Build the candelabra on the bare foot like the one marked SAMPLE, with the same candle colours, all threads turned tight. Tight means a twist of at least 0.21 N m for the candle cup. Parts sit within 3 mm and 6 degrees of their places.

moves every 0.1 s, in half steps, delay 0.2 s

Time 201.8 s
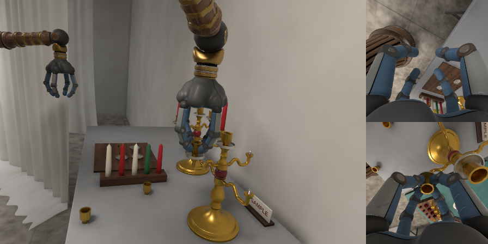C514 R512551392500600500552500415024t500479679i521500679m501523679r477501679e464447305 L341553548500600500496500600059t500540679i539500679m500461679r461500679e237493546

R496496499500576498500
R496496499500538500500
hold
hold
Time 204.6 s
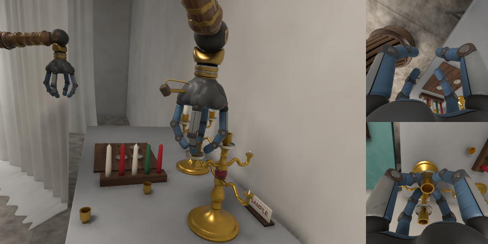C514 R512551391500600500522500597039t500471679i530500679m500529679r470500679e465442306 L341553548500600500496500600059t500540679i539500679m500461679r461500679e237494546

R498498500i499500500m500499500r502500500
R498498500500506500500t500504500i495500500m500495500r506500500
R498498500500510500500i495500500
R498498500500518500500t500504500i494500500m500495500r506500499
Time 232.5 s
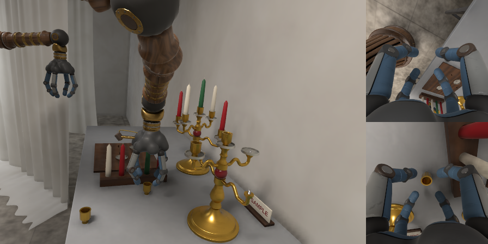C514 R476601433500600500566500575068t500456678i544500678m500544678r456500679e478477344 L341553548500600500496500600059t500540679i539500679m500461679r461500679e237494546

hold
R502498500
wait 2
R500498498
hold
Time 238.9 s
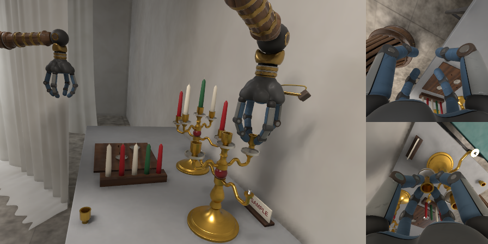C514 R556546409500600500401500483025t500478678i523499678m501523679r478500678e481449340 L341553548500600500496500600059t500540679i539500679m500461679r461500679e237494546

hold
Rt500509495i486501494m500486493r513501494
R496496499
Re502492508
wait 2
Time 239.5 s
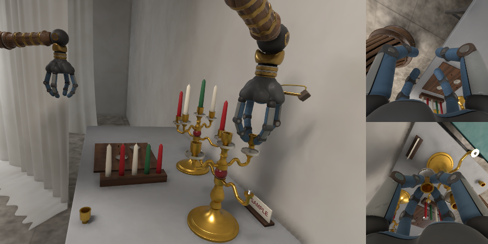C514 R556546409500600500401500483025t500478678i523500679m500523679r478500678e481449340 L341553548500600500496500600059t500540679i539500679m500461679r461500679e237494546

hold
R496506501500498502500
R496514501
R496516501500500502500
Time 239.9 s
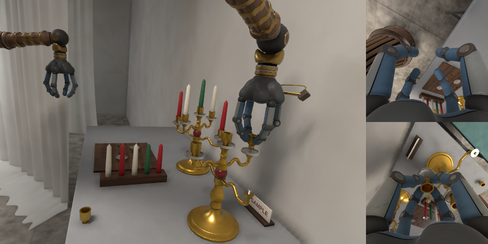C514 R556546409500600500401500483025t500478678i522500679m500523679r478500679e481447340 L341553548500600500496500600059t500540679i539500679m500461679r461500679e237494546

R498510500
R498504500
hold
hold
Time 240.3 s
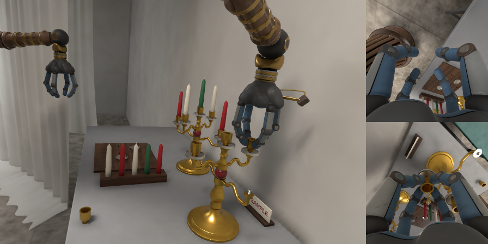C514 R556549409499600500402499482025t500478678i522500679m500523679r478500679e481450341 L341553548500600500496500600059t500540679i539500679m500461679r461500679e237494546

R496500499498540500500i486499493r514502493
R496500499498580500500e502500510
R496500499500592500500
R496500499498594500500e503496512
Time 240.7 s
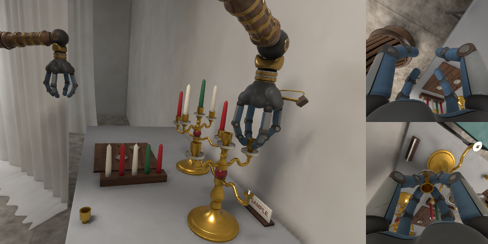C514 R556550409498600500400498504025t500478678i522499679m500523679r478500679e482450342 L341553548500600500496500600059t500540679i539500679m500461679r461500679e237493546

R496500499498594500500
R496500499498594500500e503492512
R496500499498594500500
R496500499498592500500i486501493
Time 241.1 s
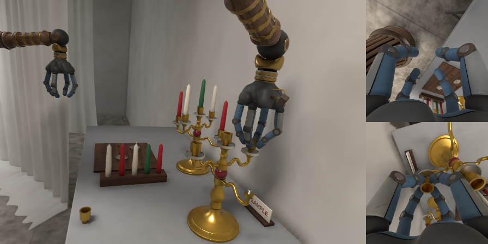C514 R556550409499600500427499569025t500478678i522499679m501522679r478500679e482449342 L341553548500600500496500600059t500540679i539500679m500461679r461500679e237493546

R496500499500592500500e504496509
R496500499500594500500e504480516
R496500499498592500500
R496500501498592500500e504490518
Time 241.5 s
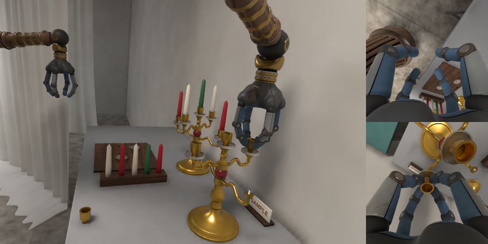C514 R556550409499600500491499600025t500478678i522499679m501523679r478500679e482447342 L341553548500600500496500600059t500540679i539500679m500461679r461500679e237494546

R496500501498594500500
R496500499498592500500e504492516
R498500498498592500500
R498500498498592500500e501492514
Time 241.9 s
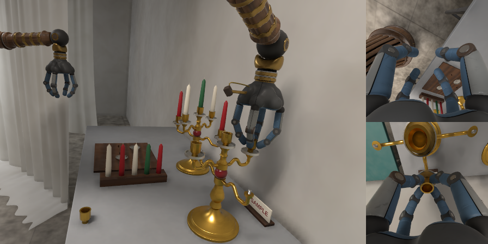C514 R556550409499600500559501581025t500478678i522499679m500523679r478500679e482443344 L341553548500600500496500600059t500540679i539500679m500461679r461500679e237494546

R496500499500592500500
R498500500500594500500i486502493m499486493r514500493e504492516
R498500500498594500500
R498500498498592500500e502488518
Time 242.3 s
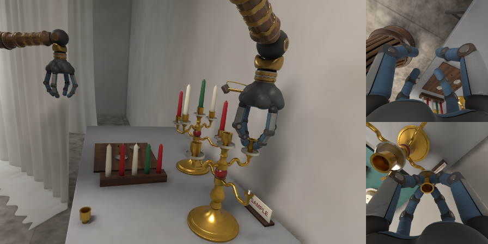C514 R556550409499600500597501523025t500478678i522499679m501523679r478500678e482440345 L341553548500600500496500600059t500540679i539500679m500461679r461500679e237494546

R498500498500592500500
R498500498500592500500
R498498498498592500500e502490518
R498500498498594500500
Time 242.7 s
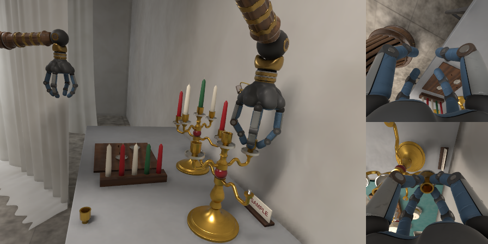C514 R556550409499600500588501453025t500478678i522500679m500523679r478500679e483437348 L341553548500600500496500600059t500540679i539500679m500461679r461500679e237494546

R498500498498594500500e503490520
R498498498500564500500
R498500498500524500500
hold
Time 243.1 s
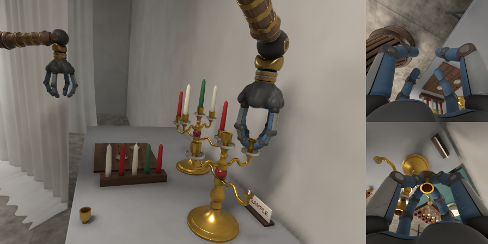C514 R556550409498600500538500407025t500478678i522500679m500523679r478500679e483434350 L341553548500600500496500600059t500540679i539500679m500461679r461500679e237494546

hold
R498500498500496500500t500505498i492500496m500491496r509501496
R498500498500490500500t500501499i498500499m500498499r502500499
R498500498500480500500t500499500i501500500m500501500r499500500
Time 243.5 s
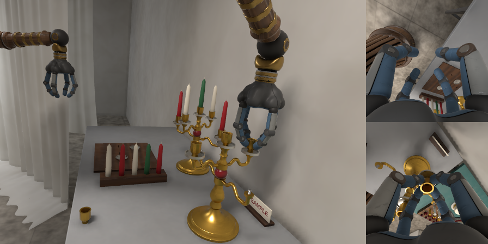C514 R556550409498600500533500406025t500478678i522500679m500523679r478500679e483433350 L341553548500600500496500600059t500540679i539500679m500461679r461500679e237494546

R496500499500468500500t500499500i501500500m500502500r499500500
R496498499502440500500t500498500i502500500m500502500r498500500e501544479
R498498500502412500500t500497500i502500500m500502500r497500500e497582462
R500498498502404500500t500497500i504500500m500504500r496500500e497586468
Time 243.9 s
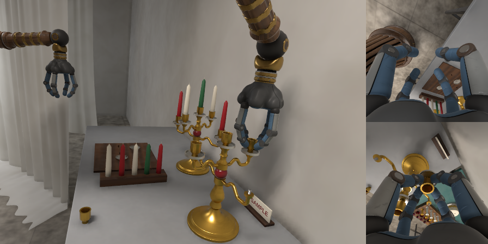C514 R555550409498600500552500415029t500476678i524500679m499525679r476499679e483434350 L341553548500600500496500600059t500540679i539500679m500461679r461500679e237494546

R499498496502404500500
R498496498500404500500t500498500r497501500
R498496502500404500500e499512506
R496498501502406500500i501500500m501500500
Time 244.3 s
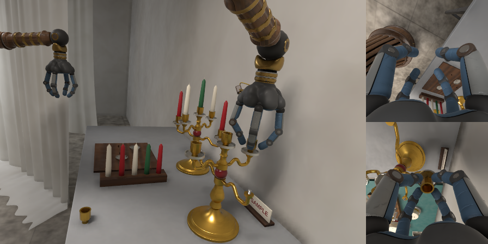C514 R556550409499600500596501471036t500473678i528500679m499529679r473499679e482448342 L341553547500600500496500600059t500540679i539500679m500461679r461500679e237494546

R498498498502410500500t500499501e501506506
R498498498500410500500
R498498498500410500500
R498500498502410500500e501512504
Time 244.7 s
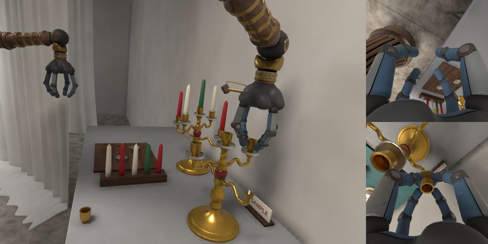C514 R556550409499600500591501542038t500471679i529500679m500529679r471500679e481450341 L341553548500600500496500600059t500540679i539500679m500461679r461500679e237494546

R498496500502410500500
R498496500500410500500e499504506
R498498498500410500500
R498496498502410500500e501504506
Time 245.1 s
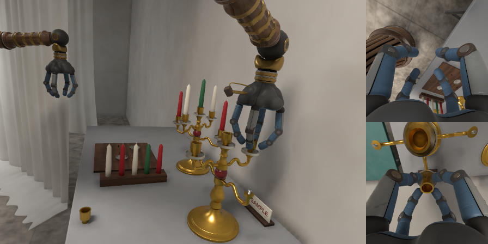C514 R556550409498600500542501591038t500471679i529500679m500529679r471500679e481452341 L341553548500600500496500600059t500540679i539500679m500461679r461500679e237494546

R496498499502410500500
R496498499502410500500e501506506
R498498500500410500500
R500496500500410500500e500504508
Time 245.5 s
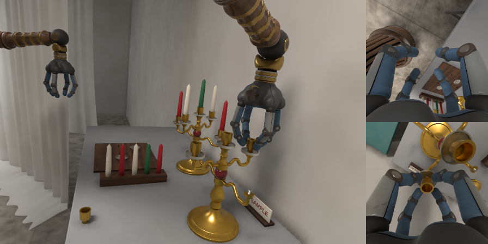C514 R555550409498600500474499597038t500471679i529500679m500529679r471500679e481452341 L341553547500600500496500600059t500540679i539500679m500461679r461500679e237494546

R496498501502410500500
R496498499502410500500e501506504
R498498498502410500500
R498498500502410500500e502502510
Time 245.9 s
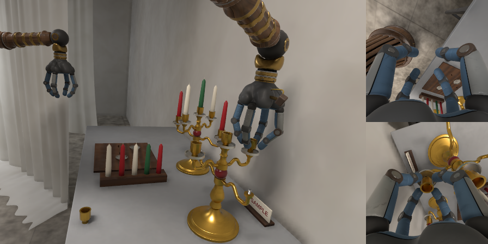C514 R556550409498600500418499557038t500471679i529500679m500529679r471500679e481454341 L341553548500600500496500600059t500540679i539500679m500461679r461500679e237494546

R498498498502410500500
R498496498502408500500
R496498499500416500500e502508508
R498496500500448498500
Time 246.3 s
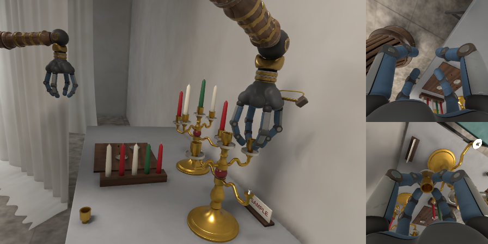C514 R556550409498600500400498490038t500471679i529500679m500529679r471500679e481454341 L341553548500600500496500600059t500540679i539500679m500461679r461500679e237493546

hold
hold
hold
R498498498500502500500t500504500i497500500m500497500r503500500
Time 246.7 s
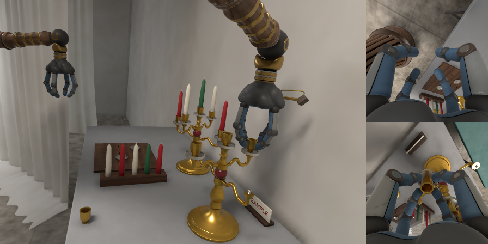C514 R556550409499600500409499459038t500471679i529500679m500529679r471500679e481455340 L341553548500600500496500600059t500540679i539500679m500461679r461500679e237494546

R498498498500506500500t500506500i495500500m500494500r505500500
R498498498500510500500t500506500i495500500r505500500
R498498498500516500500t500506500i494500500m500494500r505500500
R498498498500546500500t500501500i494500500m500494500r505500500e502498508
R498498498500578500500t500503499i498500499m499498499r501500499
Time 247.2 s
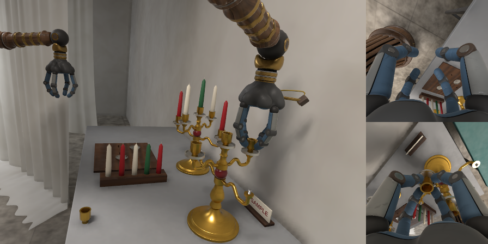C514 R556550409499600500407499463029t500476680i525500679m500525679r475500679e481455340 L341553548500600500496500600059t500540679i539500679m500461679r461500679e237494546

R496500499498590500500t500506497i494500497m499493496r506500497e502500510
R498500498498590500500t500511495i489500494m499487493r512499494
R498498498498590500500t500513493i485500492m500484491r516499491e502498510
R498498498500592500500r515499492
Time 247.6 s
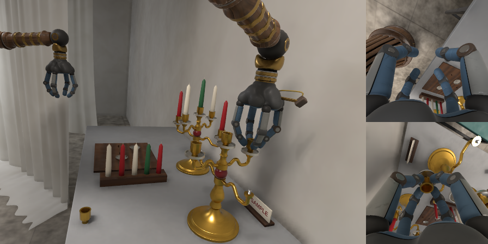C514 R556550409498600500401498513027t500477680i523500679m500523680r476500679e481454340 L341553548500600500496500600059t500540679i539500679m500461679r461500679e237494546

R498498498498592498500e502494510
R498496498498592500500
R498498498498590500500e503496512
R498496498500590500500
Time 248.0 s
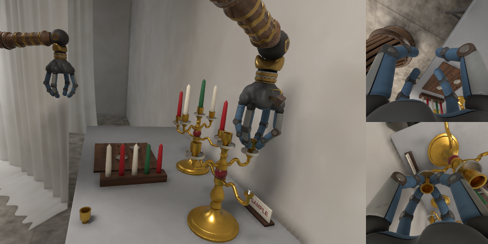C514 R556550409499600500433499574025t500479679i522500679m500523679r477501678e481453341 L341553548500600500496500600059t500540679i539500679m500461679r461500679e237494546

R498496498498592498500
R498498498498592500500e502500510
R500496498500590500500
R500496498498590500500e500494508
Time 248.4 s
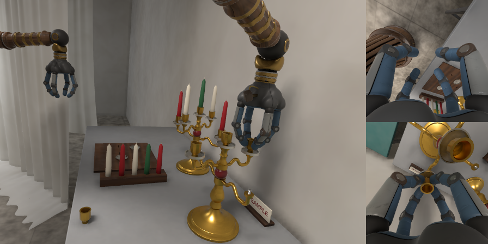C514 R556550409499600500497500600025t500479679i522500679m500523679r477501678e481453341 L341553548500600500496500600059t500540679i539500679m500461679r461500679e237494546

R500498498498592500500
R499498496498592500500e502498510
R499496496498592498500
R499496496498592498500e502496508
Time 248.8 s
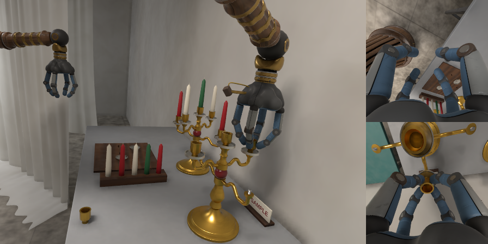C514 R556550409498600500563501578025t500478679i522500679m501522679r478501678e481452341 L341553548500600500496500600059t500540679i539500679m500461679r461500679e237494546

R499496496500590500500e502492508
R499498496500590500500
R499498496498592500500i486501492m498485492r514498493e503496512
R499496494498592500500
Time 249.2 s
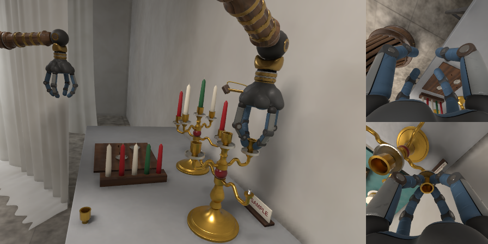C514 R556550409499600500598501519025t500478679i522500679m501522679r478500678e482450341 L341553548500600500496500600059t500540679i539500679m500461679r461500679e237494546

R499496494498592500500
R499496494498592500500e502492510
R499496494498590498500
R499496494498590498500
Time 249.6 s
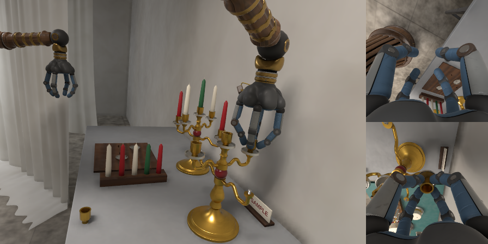C514 R556550409498600500587502450025t500478679i522500678m500522678r477500678e482449342 L341553548500600500496500600059t500540679i539500679m500461679r461500679e237494546

R499496494498568500500e502496510
R499496494500530500500
hold
R497496495i487500493m500486493r514501492
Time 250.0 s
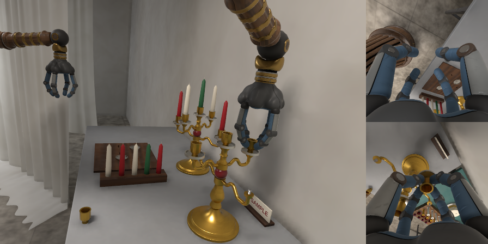C514 R556550409498600500540501409025t500478679i522500678m500522678r477499678e482447343 L341553548500600500496500600059t500540679i539500679m500461679r461500679e237494546

Rt500512494i488500494m500487494r514501493
R497496495498496500500t500506497i494500497m500494497r507500497
R497496495498494500500t500499500i499500500m499500500r500499500
R497498497500486500500i501500500m500501500r499500500
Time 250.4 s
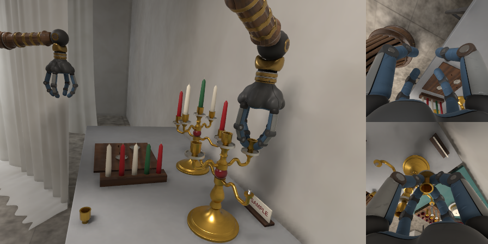C514 R556550409499600500538501407025t500478679i522500678m500522678r477499678e482447342 L341553548500600500496500600059t500540679i539500679m500461679r461500679e237494546

R497498497500474500500t500499500i501500500m500502500r498501500
R497498497500452500500t500499499i502500499m500503499r498501499e501522504
R498498498502426500500t500498499i503500499m500504500r496500500
R496500499502410500500t500495498i506500499m500505500r496500500
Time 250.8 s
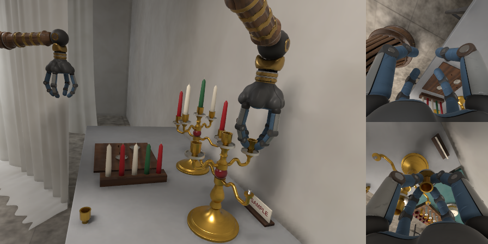C514 R556550408498600500552501414030t500474680i524500679m499523678r476499679e482447342 L341553547500600500496500600059t500540679i539500679m500461679r461500679e237494546

R496498499500406500500i506500500
R498498500500406500500t500498500i503500501
R498498500502406500500i500500501r499501501e502504508
R498498500502406500500
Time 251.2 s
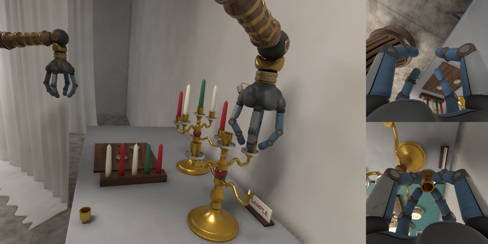C514 R556550408498600500594501466039t500470678i530500678m499528678r472499678e481452341 L341553547500600500496500600059t500540679i539500679m500461679r461500679e237494546

R498496500502408500500t500501500r499501500
R496496501500408500500e502506510
R498498498500406500500m501501501
R498498500502406500500e502506508
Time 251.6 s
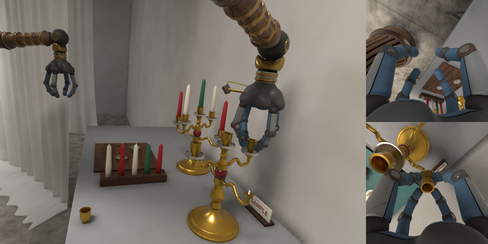C514 R556550408498600500593501537039t500470679i530500679m499528678r471500679e481453340 L341553548500600500496500600059t500540679i539500679m500461679r461500679e237494546

R496500501502408500500
R496498501500408500500e499504506
R496498499500406500500
R498496500502406500500e502500508
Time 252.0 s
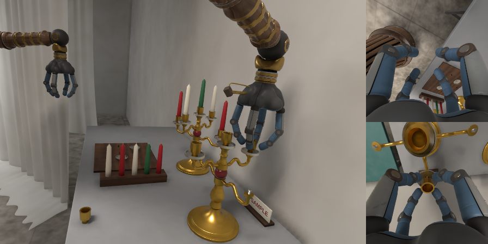C514 R556550409499600500545501589039t500471679i529500679m500530679r471500679e481454340 L341553548500600500496500600059t500540679i539500679m500461679r461500679e237494546

R498498500502408500500
R498496500502408500500
R496498499500406500500e502506508
R498496498500406500500
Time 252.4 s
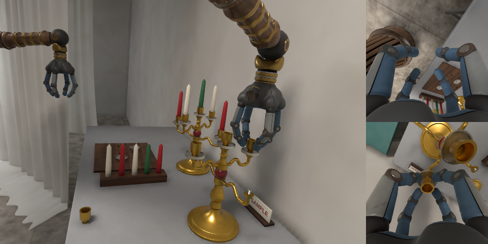C514 R556550409499600500474499597039t500471679i529500679m500530679r471500679e481454340 L341553548500600500496500600059t500540679i539500679m500461679r461500679e237494546

R498496500502406500500e502502508
R498498500502406500500
R498498498502408500500e502504508
R496498499502408500500
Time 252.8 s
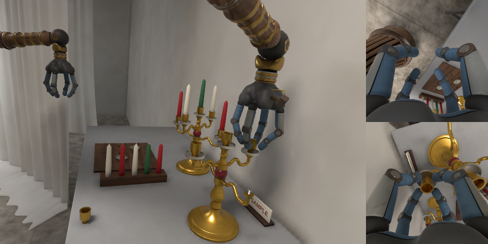C514 R556550409498600500416499555039t500471679i529500679m500530679r471500679e481455340 L341553548500600500496500600059t500540679i539500679m500461679r461500679e237494546

R498498498502406500500e502502508
R496498501502406500500
R498496500502422498500
R496498499500460500500
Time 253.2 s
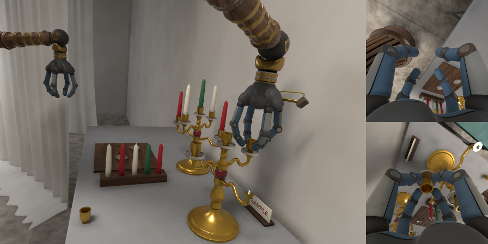C514 R556550409498600500401498486039t500471679i529500679m500530679r471500679e481456340 L341553547500600500496500600059t500540679i539500679m500461679r461500679e237493546

R498498498500490500500
R498498500
hold
Rt500504500i496500500m500495500r504500500
R498498498500502500500t500505500i495500500m500494500r505500500
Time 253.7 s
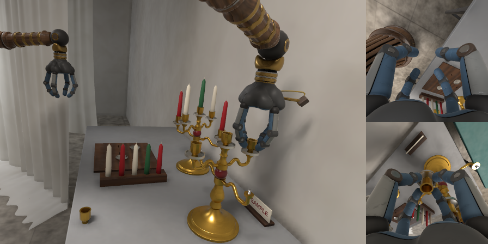C514 R556550409498600500409499460039t500471679i529500679m500530679r471500679e481456340 L341553548500600500496500600059t500540679i539500679m500461679r461500679e237493546

R498498498500506500500t500505500i495500500m500494499r505500500
R498498500500510500500t500505500i495500500m500494499r505500500
R498496498500526500500t500505500i495500500m500494500r505500500e504496509
R498496498500556500500t500499500i495500500m499500500r502500500
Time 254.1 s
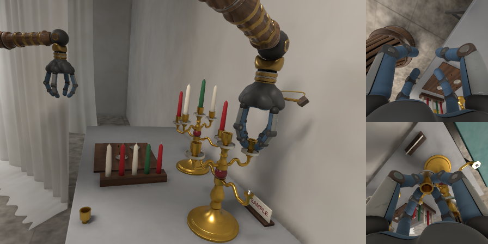C514 R556550409498600500407498463029t500476679i525500679m500524679r475500679e481457340 L341553548500600500496500600059t500540679i539500679m500461679r461500679e237493546

R498498498498582498500t500504498i495500497m499495497r505499497e502498508
R498498498498590498500t500508496i490500494m499489494r510499494
R498498498498590500500t500512494i486501491m499484491r516499491e502502510
R498498498500592500500
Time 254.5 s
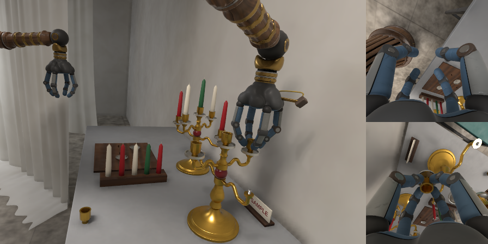C514 R556550409499600500400499509027t500477679i522500679m500523679r476500679e481456340 L341553548500600500496500600059t500540679i539500679m500461679r461500679e237494546

R498496498500592500500t500510495i487500493m500485492e504498509
R498496498498592500500
R498496498498592500500e502498510
R498496498498590500500
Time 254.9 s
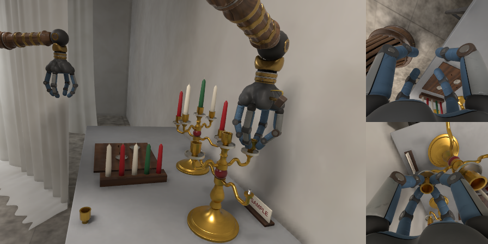C514 R556550409499600500430499572025t500478679i522500678m500522679r477500678e481455340 L341553548500600500496500600059t500540679i539500679m500461679r461500679e237494546

R498496498498590500500e502500510
R500496498498592500500
R500496498498592500500e500496508
R499494496500592498500
